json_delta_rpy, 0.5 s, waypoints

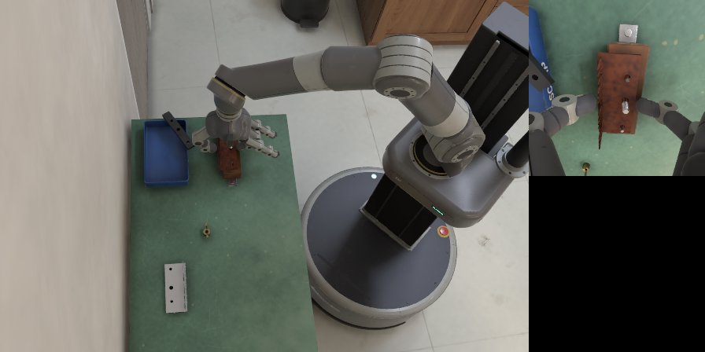R 394 -424 885, 0 0 -100, -74 67 0, 50, tips 0 -38 162, 30 125 157, 0 35 161, -30 125 156. Base. Camera 962 74 2207, -39 -25 -89, -67 74 8

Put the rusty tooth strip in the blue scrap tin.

{"arm": {"position": {"x": 0.0, "y": 0.0, "z": -4.0}, "grip": 0.26, "thumb": {"thumb_x": 0.0, "thumb_y": 5.3, "thumb_z": -3.6}, "index": {"index_x": 0.0, "index_y": -0.4, "index_z": 0.3}, "middle": {"middle_x": 0.0, "middle_y": -3.6, "middle_z": -1.3}, "ring": {"ring_x": 0.0, "ring_y": -1.1, "ring_z": 0.8}}}
